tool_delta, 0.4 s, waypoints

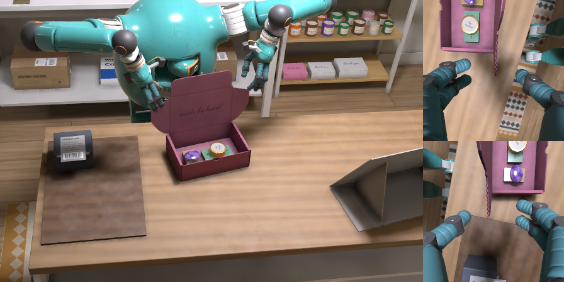R -127 1137 1452, 32 94 12, 40 -2 -92, 59, tips 0 -39 145, 12 37 147, -12 38 147. L 175 1135 1570, -32 94 -13, -34 1 94, 58, tips 0 38 146, 12 -37 147, -12 -38 147. Base. Camera 1373, 3 67 74, 100 -5 0

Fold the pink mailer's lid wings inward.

R501497502500500500501t500500500i500501500m500501500 L500499501500500500501t500501500i500499500m500499500 B500500500
